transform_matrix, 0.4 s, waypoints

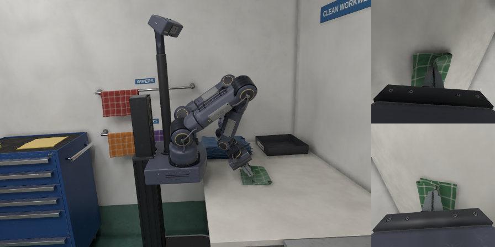R 396 -109 860, 56 4 -83, -83 9 -55, 3. L 405 31 860, 55 -10 -83, 84 1 55, 3. Base. Camera 119 -1312 1420, -3 97 -22, 100 2 -7
right matrix: -0.048 -0.829 0.557 0.396 -0.995 0.087 0.044 -0.109 -0.084 -0.552 -0.830 0.860; gripper: 0.003
left matrix: 0.048 0.837 0.546 0.405 0.995 0.005 -0.095 0.031 -0.083 0.548 -0.833 0.860; gripper: 0.003
base: 0.000 0.000 0.000

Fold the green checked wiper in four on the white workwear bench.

right matrix: -0.065 -0.781 0.621 0.374 -0.994 0.106 0.030 -0.105 -0.089 -0.615 -0.783 0.835; gripper: 0.000
left matrix: 0.069 0.791 0.608 0.385 0.994 -0.005 -0.106 0.035 -0.081 0.612 -0.787 0.835; gripper: 0.001
